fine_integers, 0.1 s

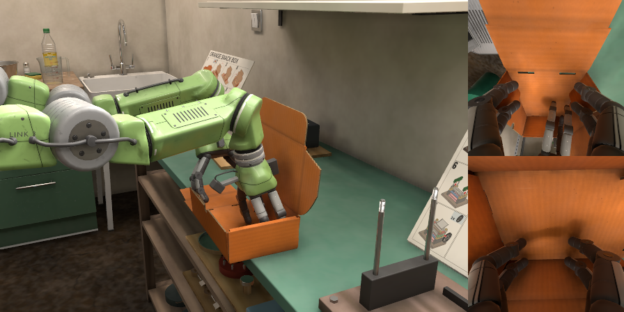R 597 -72 22, 21 1 -98, 2 100 1, 66, tips 18 -38 146, 18 44 147, -18 39 146, -18 -39 146. L 561 60 44, -1 -47 -88, 100 -2 0, 89, tips 18 53 147, 18 -52 147, -18 -52 147, -18 51 147. Base. Camera 206 -845 470, 37 87 -32, 92 -39 -1
59728,-7194,2165,291,29282,130,6601,1841,-3843,14644,1842,4358,14668,-1842,3874,14639,-1842,-3878,14637,56141,6018,4436,19705,19237,-4904,8887,1849,5260,14662,1842,-5227,14657,-1842,-5190,14677,-1842,5140,14668,0,0,0

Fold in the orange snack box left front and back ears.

59366,-7335,412,328,29313,-126,5101,1824,-3241,14583,1842,3208,14767,-1842,3934,14711,-1842,-3848,14710,56229,6422,4474,19712,19247,-4912,6765,1849,4182,14663,1842,-3991,14658,-1842,-3959,14677,-1842,3915,14668,-6,3,-2
